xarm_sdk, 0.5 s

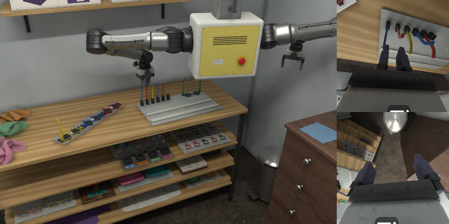R 241 -520 245, 0 0 -100, -57 -82 0, 94. L 291 359 158, 0 1 -100, 34 -94 -1, 21. Base. Camera -1389 459 959, 85 -12 -51, -14 -99 0
right.set_servo_cartesian([241.0, -520.2, 245.3, -180.0, 0.1, -34.9])
right.set_gripper_position(850)
left.set_servo_cartesian([290.8, 359.2, 158.4, -179.7, -0.2, 19.7])
left.set_gripper_position(190)
base.move(0.0, 0.0, 0.0)

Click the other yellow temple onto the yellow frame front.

right.set_servo_cartesian([240.7, -520.1, 245.2, -179.9, 0.1, -34.9])
left.set_servo_cartesian([321.0, 316.4, 156.6, -179.9, 0.1, 17.0])
